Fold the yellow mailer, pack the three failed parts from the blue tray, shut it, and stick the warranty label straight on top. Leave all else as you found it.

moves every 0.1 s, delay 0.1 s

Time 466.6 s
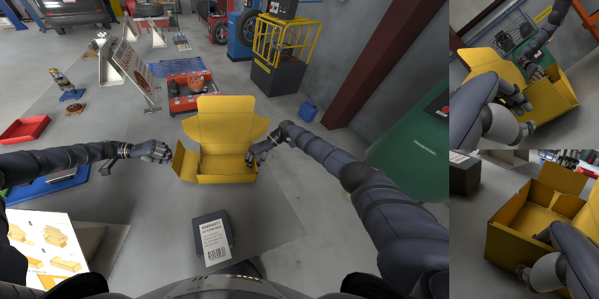C549 R534645348485592463402482495003t514542622i518560625m503559624r487558621l472563609e590590300 L438628347567574506426567494013t515467625i521440626m504439626r488439621l472437609e376563285 E500549

L519507504500500499500
L525503503t500502500
L525497502t500503500i500497500m500497500r500497500l500497500
L524495502500500499500m500496500
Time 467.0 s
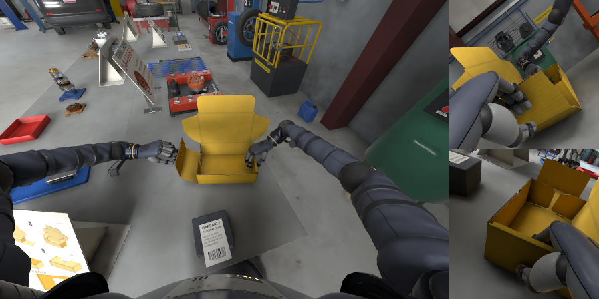C549 R534645348485592463402482495003t514542622i518560625m503559624r487558621l472563609e590590300 L445629347568574506427568494018t515470625i521437626m504437626r488436621l472434609e377565287 E500549

L524497502t500503500i500497500m501496500r500498500l500497500
L525500502500500499500t500504500i500496500m501495500r500497500l500497500
L525502502500501498500i500495500m500497500e508502508
L524504503500504498500t500504500i500493500m500496500r500495500l500496500e514502515
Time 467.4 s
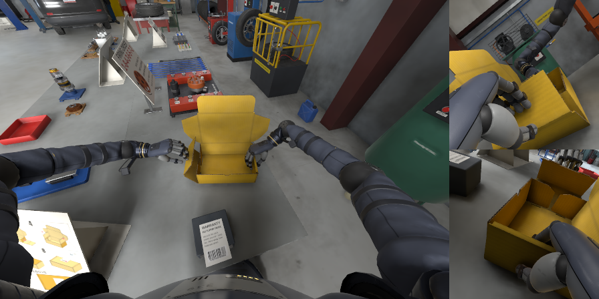C549 R534645348485592463402482495003t514542622i518560625m503559624r487558621l472563609e590590300 L456628347569572506428569494026t514474625i521433625m504432625r488433621l472430609e379565289 E500549

L524506504500507499500m500498500r500497500e518506518
L525507504500505499500t501505500i501493500m500496500r500495500l500495500e516509515
L524508503i500497500
L515506502i500499500m499497500
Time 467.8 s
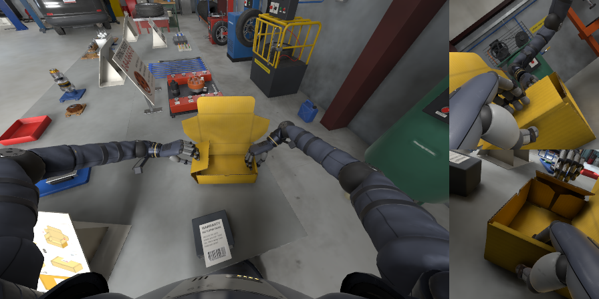C549 R534646348485592463402482495003t514542622i518560625m503559624r487558621l472563609e590590300 L466630348571571501429571500036t515478625i521426625m504428625r488428621l472426609e385568295 E500549

L505503502t500501500i500501500m500498500
hold
Li500501500m500499500
hold
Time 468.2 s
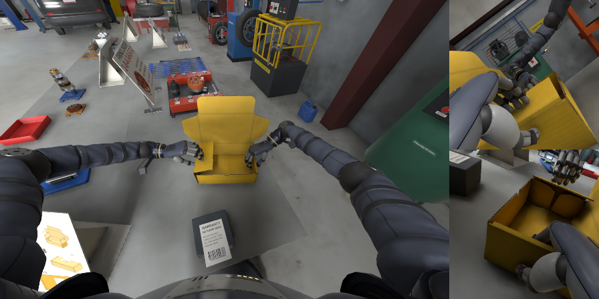C549 R534646348485592463402482495003t514542622i518560625m503559624r487558621l472563609e590590300 L469631348571571501429571499039t515480625i521426625m504426625r488426621l472424609e387569296 E500549

L501502502t500501500i500499500m500499500r500499500l500499500
L506506503500500502500i500499500
L511510503499500506500
L511512502499500511500
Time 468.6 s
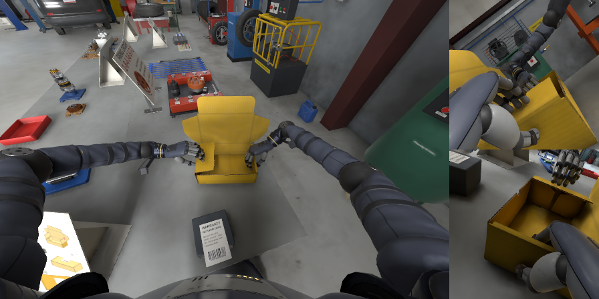C549 R534646348486592463402482495003t514542622i518560625m503559624r487558621l472563609e590590300 L470633348569572501428569500041t515480625i521425625m504424625r488425621l472424609e388569297 E500549

L508511502499500515500i500501500
L507510502499500516500m500501501
L507511502499500517500m500502501
L506511501500500517500
